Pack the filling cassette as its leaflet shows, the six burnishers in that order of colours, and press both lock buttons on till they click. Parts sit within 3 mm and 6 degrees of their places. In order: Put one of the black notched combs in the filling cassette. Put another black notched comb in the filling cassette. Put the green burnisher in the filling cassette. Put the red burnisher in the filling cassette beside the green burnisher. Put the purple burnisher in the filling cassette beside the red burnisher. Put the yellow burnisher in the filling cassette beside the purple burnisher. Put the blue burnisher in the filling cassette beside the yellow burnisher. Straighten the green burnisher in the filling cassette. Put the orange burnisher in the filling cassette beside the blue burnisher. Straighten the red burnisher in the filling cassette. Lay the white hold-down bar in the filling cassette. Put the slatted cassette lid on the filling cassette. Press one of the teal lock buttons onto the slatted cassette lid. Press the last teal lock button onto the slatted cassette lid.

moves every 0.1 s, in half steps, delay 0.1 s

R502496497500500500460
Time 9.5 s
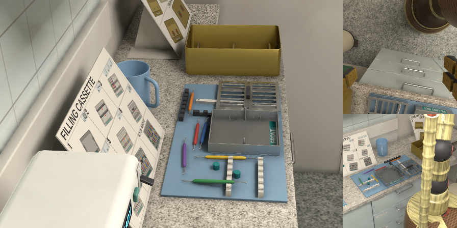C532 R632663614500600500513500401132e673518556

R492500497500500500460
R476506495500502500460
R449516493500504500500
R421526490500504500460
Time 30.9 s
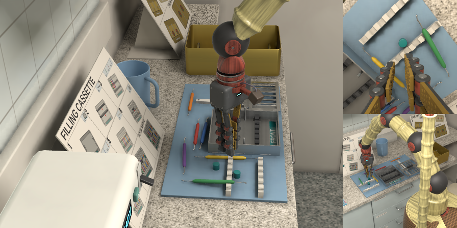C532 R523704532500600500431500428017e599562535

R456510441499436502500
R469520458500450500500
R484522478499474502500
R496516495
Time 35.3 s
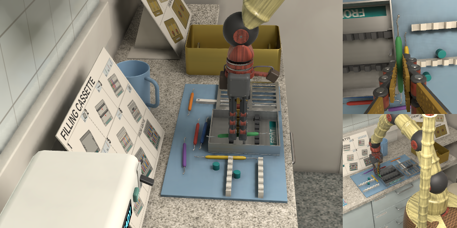C532 R532705551500600499485499401009e602558544

R519512531
hold
R504502501
hold
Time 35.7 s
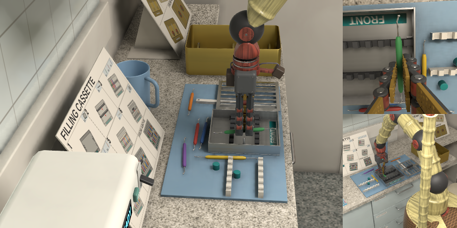C532 R535708557500600500487500401009e603558549

hold
R503494500
hold
hold
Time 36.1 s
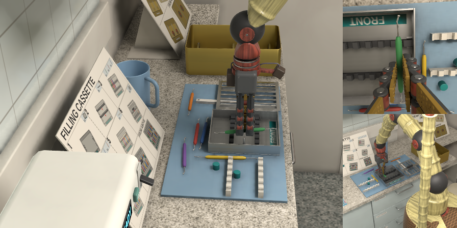C532 R536707557500600500487500401009e604558549

R501496498
Re488498499
hold
hold
hold
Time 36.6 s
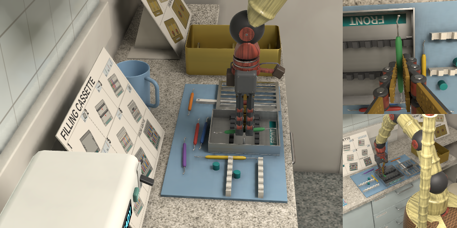C532 R536707557500600500487500401009e603558549

R503498500
R503500500
R501504498
R501506498
R503508500
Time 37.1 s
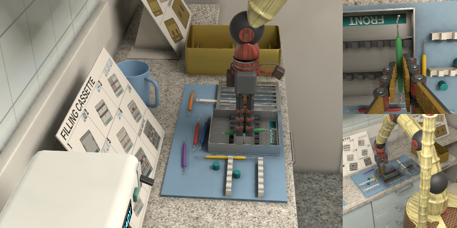C532 R536708557500600500487500401009e603558549

R503508500
R503508500
R503508500
R503508500
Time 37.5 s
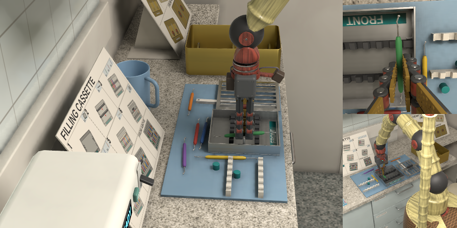C532 R536710557500600500487500401009e602560549

R503508500
R501508498
R501506498
R503506500
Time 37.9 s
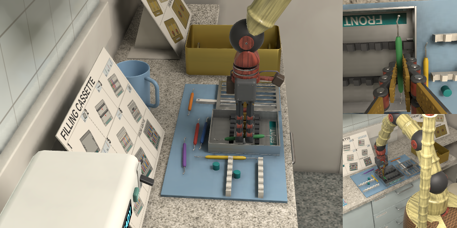C532 R536713557500600500487500401009e600562549

R503508500
R503508500
R503508500
R503506500
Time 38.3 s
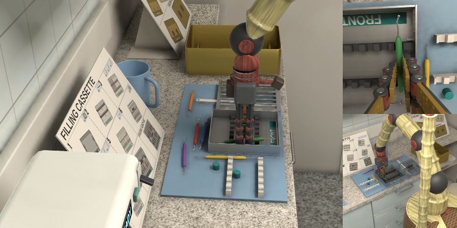C532 R536715557500600500487500401009e600563549

R503506500
R503504500
R503504500500500500500
hold
